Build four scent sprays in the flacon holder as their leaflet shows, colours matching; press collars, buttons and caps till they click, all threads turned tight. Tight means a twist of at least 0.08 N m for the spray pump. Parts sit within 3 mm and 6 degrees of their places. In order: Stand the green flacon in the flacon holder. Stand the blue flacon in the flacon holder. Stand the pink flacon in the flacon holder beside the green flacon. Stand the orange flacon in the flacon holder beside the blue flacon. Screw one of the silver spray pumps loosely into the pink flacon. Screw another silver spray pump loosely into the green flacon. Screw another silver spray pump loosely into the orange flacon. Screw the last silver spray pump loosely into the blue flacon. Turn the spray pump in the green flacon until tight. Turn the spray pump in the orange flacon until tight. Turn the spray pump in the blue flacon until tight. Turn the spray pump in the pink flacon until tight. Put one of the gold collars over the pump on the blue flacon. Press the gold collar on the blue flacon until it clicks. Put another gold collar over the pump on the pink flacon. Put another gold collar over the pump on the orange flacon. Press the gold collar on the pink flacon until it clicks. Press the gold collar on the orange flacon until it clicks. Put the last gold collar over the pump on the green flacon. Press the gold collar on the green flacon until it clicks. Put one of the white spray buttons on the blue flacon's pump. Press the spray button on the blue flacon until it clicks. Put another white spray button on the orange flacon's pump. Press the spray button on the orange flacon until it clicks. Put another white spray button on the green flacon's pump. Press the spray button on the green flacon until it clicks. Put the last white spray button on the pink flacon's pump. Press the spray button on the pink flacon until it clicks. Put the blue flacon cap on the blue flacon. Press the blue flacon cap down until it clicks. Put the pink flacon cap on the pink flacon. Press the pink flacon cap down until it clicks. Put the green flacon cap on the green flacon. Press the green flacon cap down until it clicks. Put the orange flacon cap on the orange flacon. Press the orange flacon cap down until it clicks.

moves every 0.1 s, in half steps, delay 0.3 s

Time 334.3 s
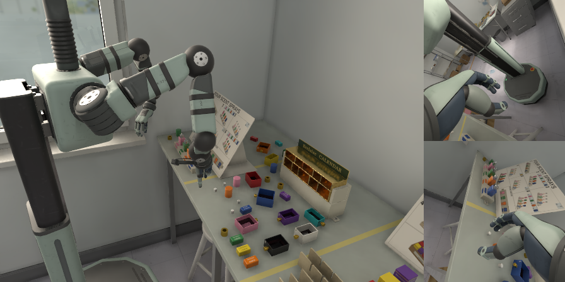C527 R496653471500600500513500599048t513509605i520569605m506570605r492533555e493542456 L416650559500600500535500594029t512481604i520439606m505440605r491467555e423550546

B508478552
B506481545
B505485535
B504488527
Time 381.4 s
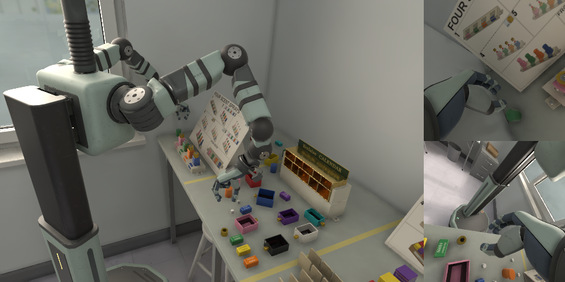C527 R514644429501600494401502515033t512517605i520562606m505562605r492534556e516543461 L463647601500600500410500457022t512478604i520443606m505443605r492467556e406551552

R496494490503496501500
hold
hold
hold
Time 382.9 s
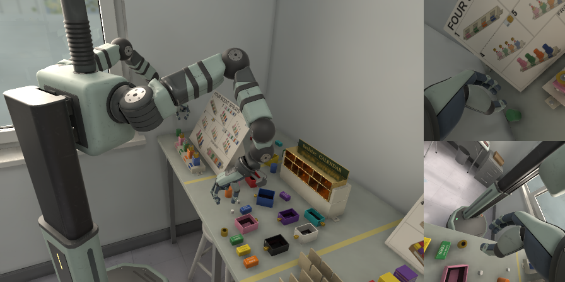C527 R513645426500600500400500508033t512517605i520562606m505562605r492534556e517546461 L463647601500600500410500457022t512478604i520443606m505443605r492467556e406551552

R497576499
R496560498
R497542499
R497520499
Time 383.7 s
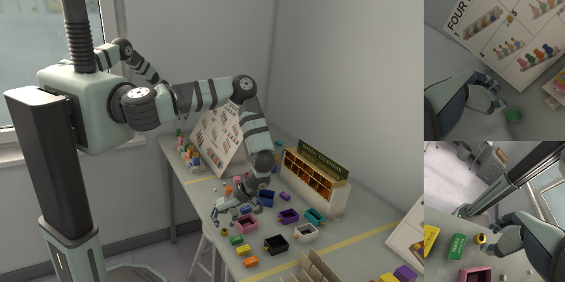C527 R514667425500600500400500508033t512517605i520562606m505562605r492534556e523563457 L463647601500600500410500457022t512478604i520443606m505443605r492467556e406551552

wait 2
R498512497
R500524493
R501530494
R498526497
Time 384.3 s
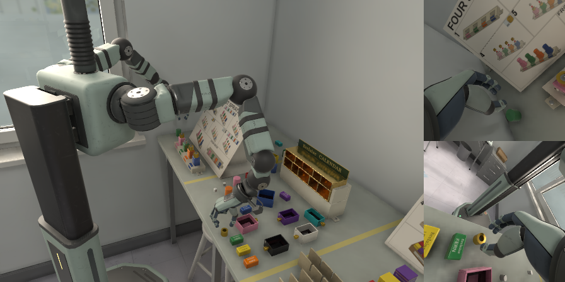C527 R514667425500600500400500508033t512517605i520562606m505562605r492534556e523563457 L463647601500600500410500457022t512478605i520443606m505443605r492467556e406551552

R497516499
hold
hold
hold
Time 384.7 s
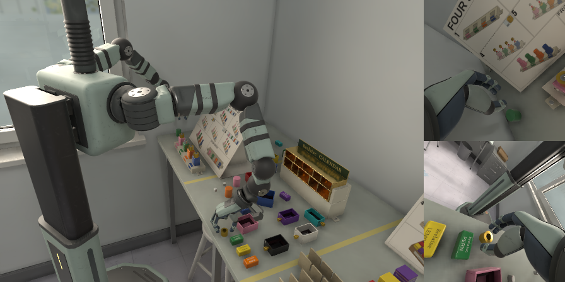C527 R514672425500600500400500508033t512517605i520562606m505562605r492534556e524568454 L463647601500600500410500457022t512478605i520443606m505443605r492467556e406551552

Rt500502500i500496500m500498500
R497500499t500506500i500493500m500495500
Ri500493499m500495500
Rt500505500i500495499m500495500
Rt500501500m500499500
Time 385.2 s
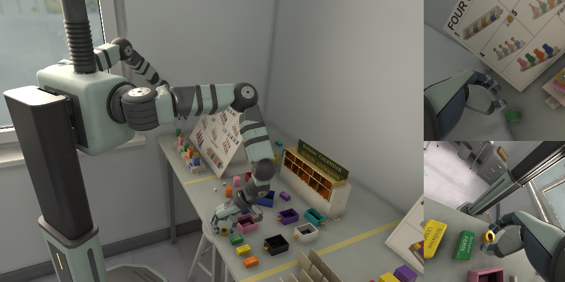C527 R514673425500600500400500508030t513518605i520560606m505561605r492534556e524568454 L463647601500600500410500457022t512478605i520443606m505443605r492467556e406551552

Rt501507498i499495499m500497499r500500499
Rt501513496i499493498m500495498r500500497
R497496499t501511497m500496498
R497476499t501510497i499492498m500495498
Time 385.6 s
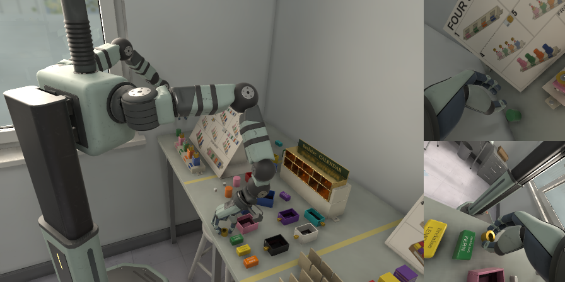C527 R514673425500600500400500508021t513522605i520555605m505556605r492534556e524568454 L463647601500600500410500457022t512478604i520443606m505443605r492467556e406551552

R495454503t501510497r500500498
R486432516t501511497r500500498
R477422531r500500498
R460436553t502512497r500500498
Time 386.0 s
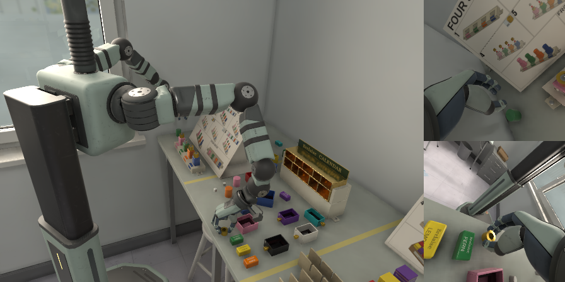C527 R514670425500600500400500508018t512524604i521554605m505555604r492534553e523565456 L463647601500600500410500457022t512478605i520443606m505443605r492467556e406551552

R445458571t502514496i498492498m500495498r500500498
R438476583m500494498r500500498
R438486586t502515496i498491497r500501498
R436488587501500502500
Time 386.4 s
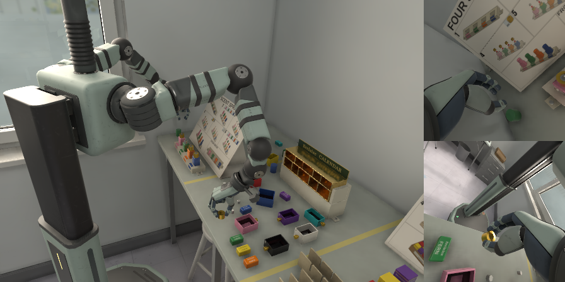C527 R508657433501600500400501508017t512524604i521553605m505555604r492534550e516552467 L463647601500600500410500457022t512478604i520443606m505443605r492467556e406551552

R439488587i499490497m499493498
R443488590t503516495r500501499
R446488592
R451490596
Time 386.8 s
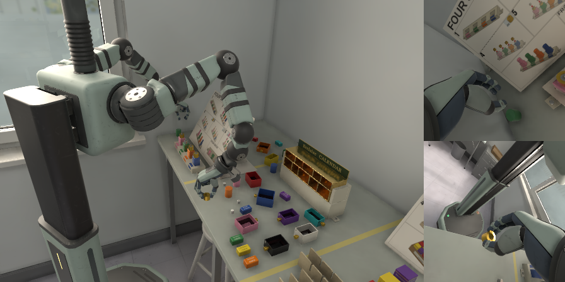C527 R495654451500600500400500508017t512524604i520553605m505555604r492535548e506546478 L463647601500600500410500457022t512478604i520443606m505443605r492467556e407551552

R456490596
R462490599
R468490600
R473490601
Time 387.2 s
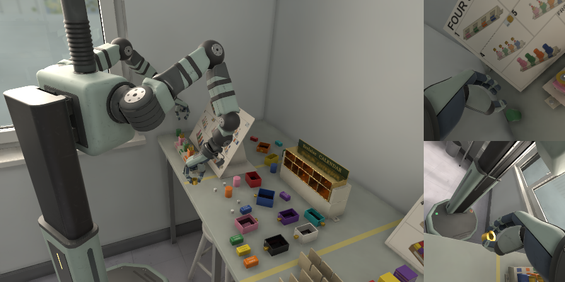C527 R485651471500600499400500508016t513524604i521553605m504554605r492535547e495541486 L463647601500600500410500457022t512478605i520443606m505443605r492467556e407551552

R478490601
R483492602
R486492603
R489492603
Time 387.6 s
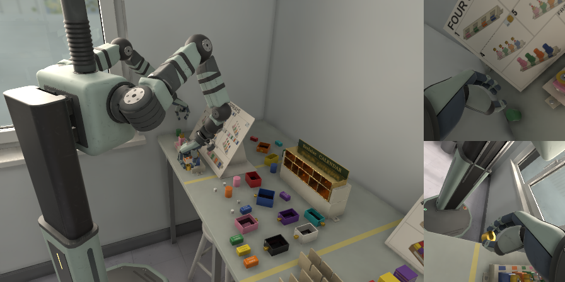C527 R479649493500600499400500508016t513524604i521553605m504554605r492535547e487539490 L463647601500600500410500457022t512478605i520443606m505443605r492467556e407551552

R489492603
R489492603
R487492604
R489492603
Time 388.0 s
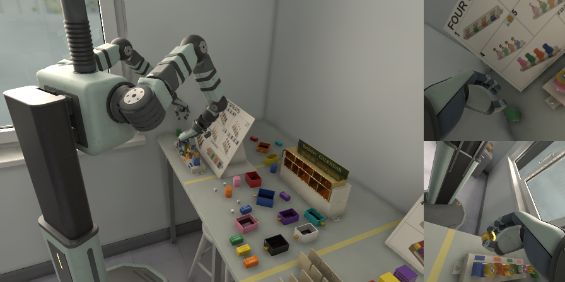C527 R476648515500600499400500508016t513524604i521553605m504554605r492535547e485542493 L463647602500600500410500457022t512478604i520443606m505443605r492467556e407551552

R489492603
R489492601
R488494595503500501500
R492502571
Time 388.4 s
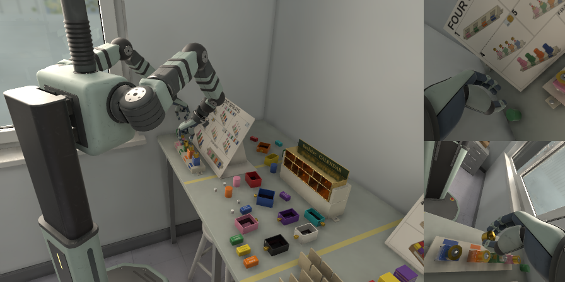C527 R474646537500600499400500508016t513524604i521553605m504554605r492535547e486551496 L463647602500600500410500457022t512478605i520443606m505443605r492467556e406551552

R496510543t501515496r500501500
R499510517
hold
hold
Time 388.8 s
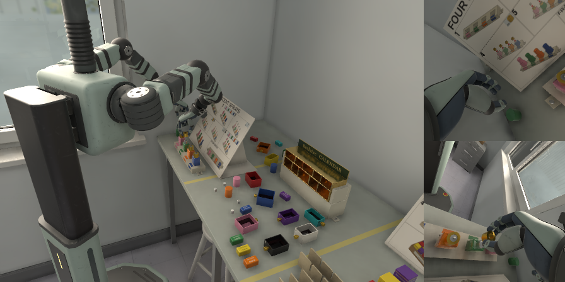C527 R472646555500600499400500508016t513524604i521553605m504554605r492536547e487565498 L463647602500600500410500457022t512478604i520443606m505443605r492467556e406551552

Rt501512496i498493497m501495498
Rt501510497i498493498m501496499
Rt501509498i498494498m501497499
Rt502511497m500496499
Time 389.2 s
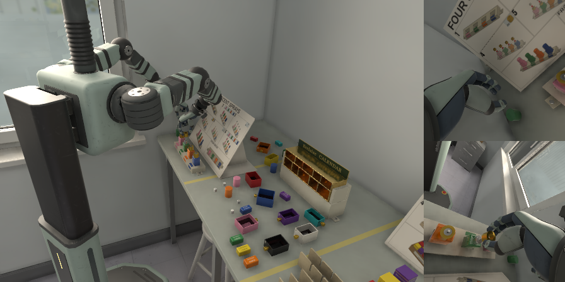C527 R472647557500600500400500508017t512524604i521552605m505554605r492536547e487567498 L463647601500600500410500457022t512478605i520443606m505443605r492467556e406551552

Rm500497498
Rt502511497
R498498497i499493498
R498504497
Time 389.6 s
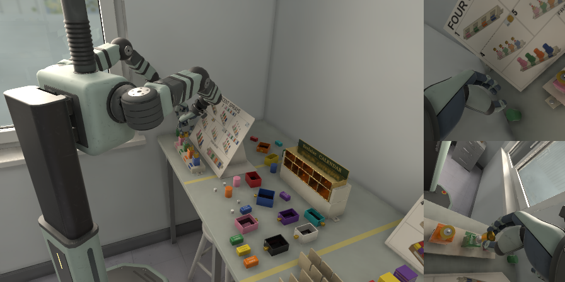C527 R472648557500600500400500508018t512523604i520553605m506554605r492536547e487567498 L463647602500600500410500457022t512478605i520443606m505443605r492467556e406551552

R497516495
R497526492
R497528492
R499528494
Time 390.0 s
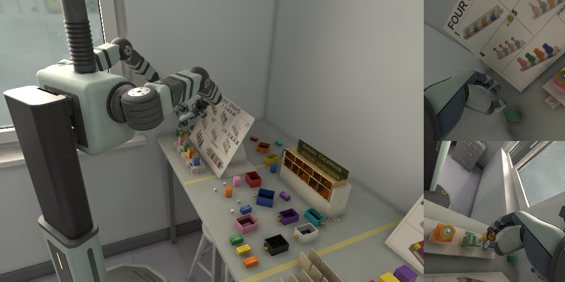C527 R472648557500600500400500508018t512524604i520553605m506555604r492536547e487568498 L463647602500600500410500457022t512478605i520443606m505443605r492467556e406551552

R498528497
R498520497
R498508497
hold
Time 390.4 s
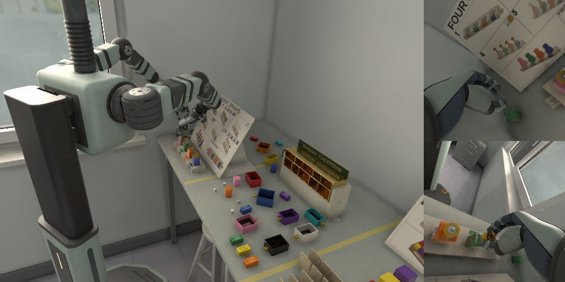C527 R472655556500600500400500508018t512524604i520553605m506555604r492536547e487574499 L463647602500600500410500457022t512478605i520443606m505443605r492467556e406551552

hold
hold
hold
hold
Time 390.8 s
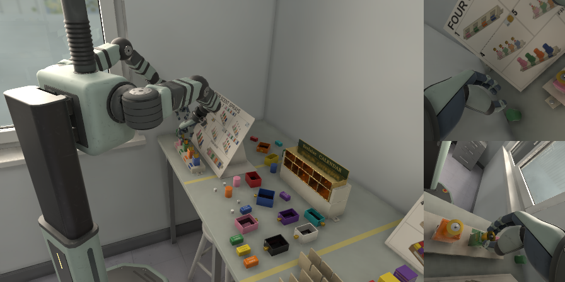C527 R472657556500600500400500508018t512524604i520553605m506555604r492536547e487575498 L463647602500600500410500457022t512478605i520443606m505443605r492467556e406551552

hold
R500498493t503511497m499496499
hold
hold
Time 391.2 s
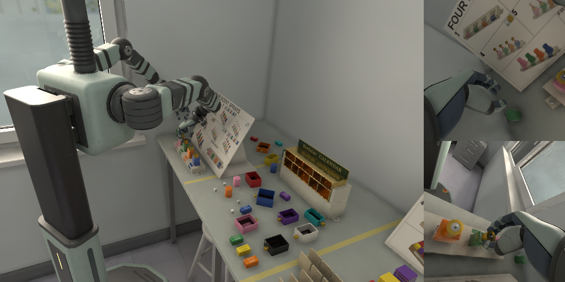C527 R472657556500600500400500508018t512524604i520553605m506555604r492536547e487575498 L463647602500600500410500457022t512478605i520443606m505443605r492467556e406551552

hold
Rt501505499i499496499m500498500
Rt499500500i500499500m501500500
R497496495t500499500i500501500m500501500
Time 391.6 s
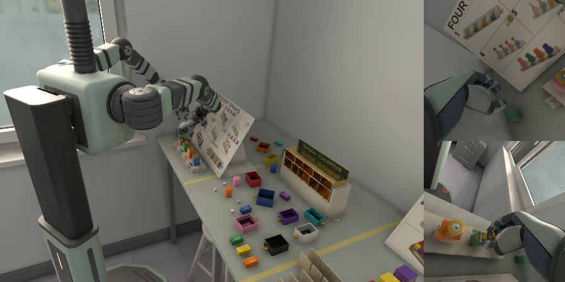C527 R472657556500600500400500508017t513524604i520553605m505554604r492536547e487574498 L463647602500600500410500457022t512478605i520443606m505443605r492467556e406551552

R498494497
R498486497t501500500i500501500m500501500
R500476496t500499500i500501500m500502500
R502474496t500497500i500503500m500503500
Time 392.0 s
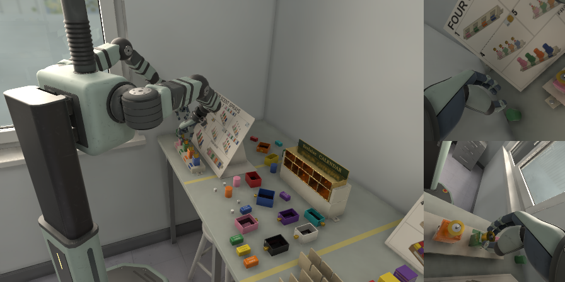C527 R472656556500600500400500508021t513522604i520554606m505556605r492536547e487574498 L463647602500600500410500457022t512478604i520443606m505443605r492467556e406551552

R502480496
R501488497i500504500r500499503
Rr500499504
Rm500501500r500499504
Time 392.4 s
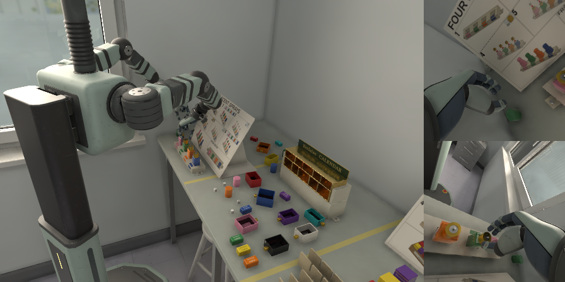C527 R473652556500600500400500508025t513520604i520557606m505558605r492536547e487570498 L463647601500600500410500457022t512478605i520443606m505443605r492467556e406551552

Rr500499504
Rt500502500i500497500m500499500r500498505
R498500497t500505500i500494500m500496500r500499504
Ri500494500
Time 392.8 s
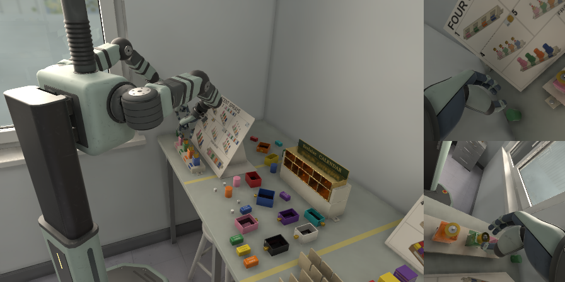C527 R473652556500600500400500508028t513519604i520560606m505559605r492535552e487570498 L463647602500600500410500457022t512478604i520443606m505443605r492467556e406551552

R498500497t500505500i500494500m500496500
R500500496t500504500i500494500m500496500
R499502494t500504500i500494499m500496500
Rt500504500m500496500
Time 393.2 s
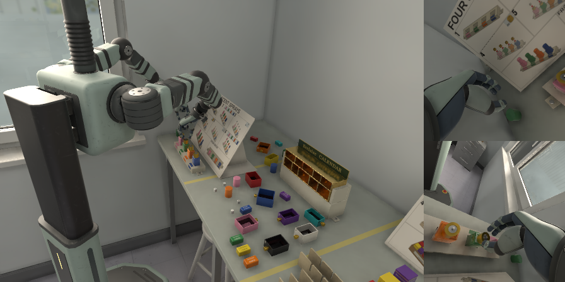C527 R473652556500600500400500508018t513524604i520553606m505555605r492534556e487570498 L463647602500600500410500457022t512478605i520443606m505443605r492467556e406551552

R498500497t500504500i500498500m500496500
Rt500501500m501500500
R498500497t500506498i499497499m500498499r500500499
Rt499502500i499500500m500498500r499500500
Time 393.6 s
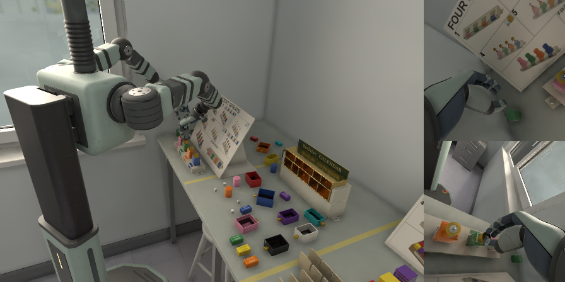C527 R473652556500600500400500508008t513529604i520548605m505550605r492534556e487571498 L463647602500600500410500457022t512478605i520443606m505443605r492467556e406551552

R497506495t500505498i499498499m500497499r500500499
R500512496t501509496i499496498m500496498r500500498
R500514496t500498501i500501501m500501501r501500500
R500512496t500501500i500499500m500499500
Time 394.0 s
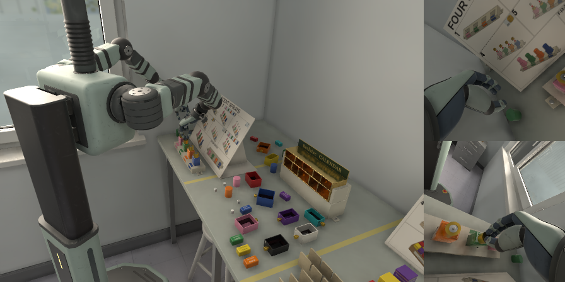C527 R473653556500600500400500508002t513532604i519546605m505548605r491534555e487571498 L463647602500600500410500457022t512478604i520443606m505443605r492467556e406551552

R500516496t500499501i500501501m500501501r500500499
R500520496t500504499i500499500m500499500r500500498
R500522496t500502500i501500500r500500497
R501524494
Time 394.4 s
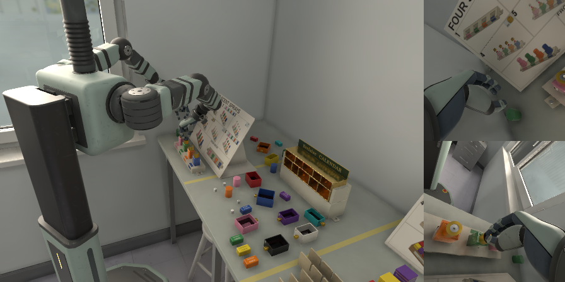C527 R472654556500600501400500508000t513535603i519544604m505546604r492534555e487573498 L462646601500600500409500457022t512478605i520443606m505443605r492467556e407551552

R501524494t500502499
Ri499500500r499501499
hold
hold
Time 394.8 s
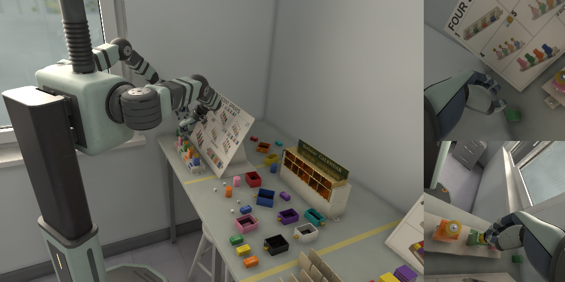C527 R473654556500600501400500508000t514536603i520544604m505545604r492534552e487574498 L462646601500600500410500457022t512478605i520443606m505443605r492467556e407552552

R501510494t500502500
R500496496t500499501i501503501m500503501r500500501
R500490496t500492501i501508501m500508501r500499503
R500486496t500487502i501512501m500510501r500499504
R499482494m500508501
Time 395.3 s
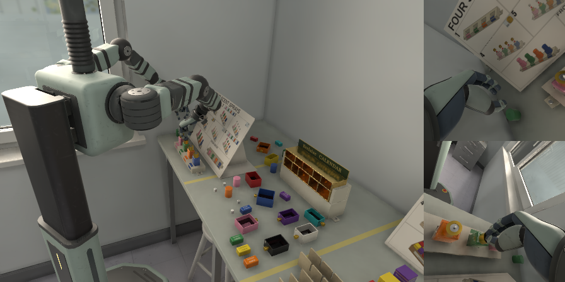C527 R473654556500600501400500508000t513536602i519544604m505545604r491535551e487574498 L462646601500600500410500457022t512478605i520443606m505443605r492467556e407552552

R497480492t500493501
R497488495
hold
hold
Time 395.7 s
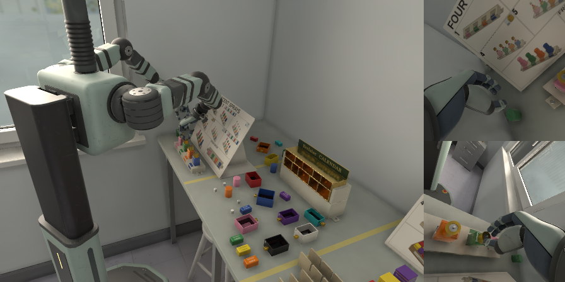C527 R473652556500600500400500508019t513524605i520556605m505555605r491534555e487570498 L463647602500600500410500457022t512478604i520443606m505443605r492467556e406551552

hold
hold
hold
R500482496
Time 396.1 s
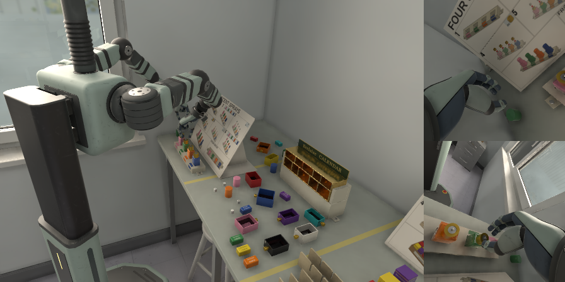C527 R473651556500600500400500508022t513522605i520556605m505556605r491534555e487570498 L463647602500600500410500457022t512478604i520443606m505443605r492467556e406551552

R500470496
R498474497
hold
hold
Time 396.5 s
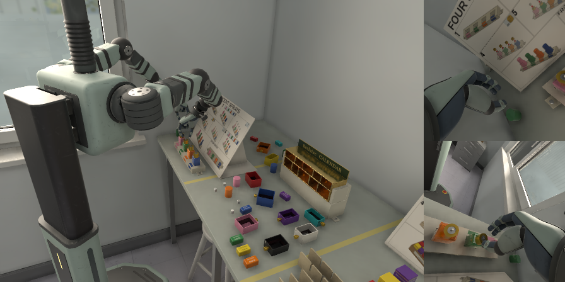C527 R473649556500600500400500508022t513522605i520556605m505556605r491534555e487569498 L463647602500600500410500457022t512478604i520443606m505443605r492467556e406551552

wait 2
Rt500496500i500505501m500497498
Rt500487501i498516502m499487488
Rt500476501i497525501m499480472
Rt500473499i494525498m500486468
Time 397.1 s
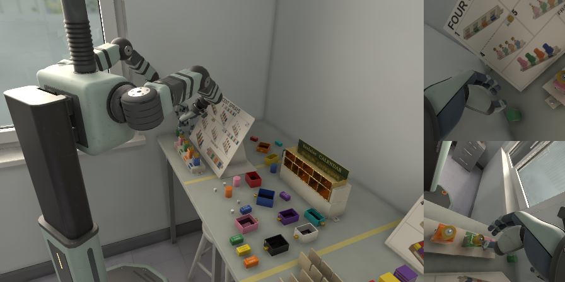C527 R473647556500600500400500508023t513522605i520558605m505556605r491534555e487566498 L463647602500600500410500457022t512478605i520443606m505443605r492467556e406551552

Rt500480497i494516496m501494472
Rm501499487
Rm501499495
Rm500500497
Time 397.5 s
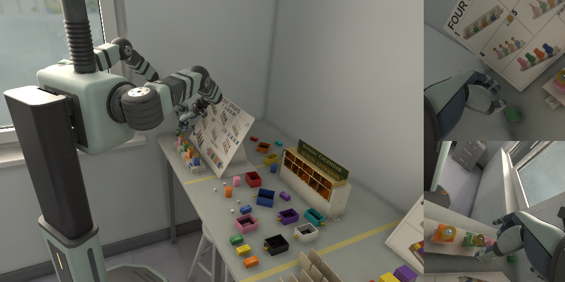C527 R473647556500600500400500508054t513494605i515586605m505537570r491534555e487566498 L463647602500600500410500457022t512478605i520443606m505443605r492467556e406551552

R499498494t500505501i500499500
R509500480500508500500t500508500i500496500
R523500462500516500500t500510496i500493495
R540498440500526500500t500511490i500493490
R551500423500534500500t500511488i500494488
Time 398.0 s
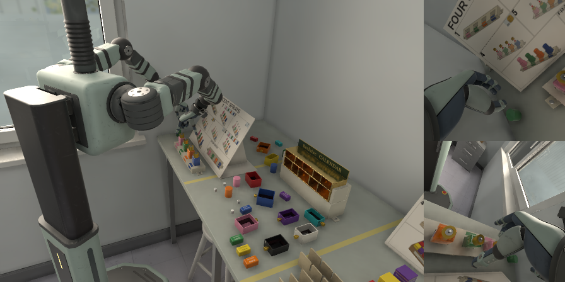C527 R473647556500600500400500508054t513493604i513583606m505536563r491534555e488564498 L463647602500600500410500457022t512478605i520443606m505443605r492467556e406551552

R558500415500538500500t500510490i500494489
R560500411500538500500t500510495i500493494
R558502412500538500500t501510498i501491497
R560502411499540498500t501510499i501490499
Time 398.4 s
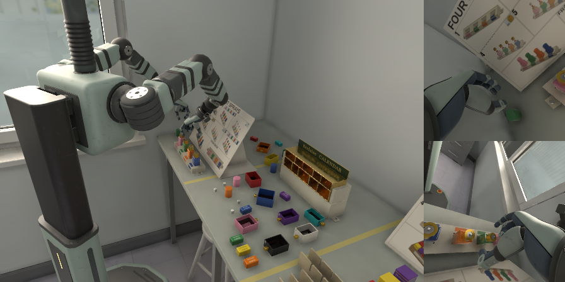C527 R482647543500600500404500529034t513508594i513572596m505536563r491534555e492551493 L463647602500600500410500457022t512478604i520443606m505443605r492467556e406551552

R560502411499540498500t501502500i501495500
R558500412500540500500t500499500i501495500
R557500410500540500500t500498500i501496500
R558502412500540500500t500501500i500497500
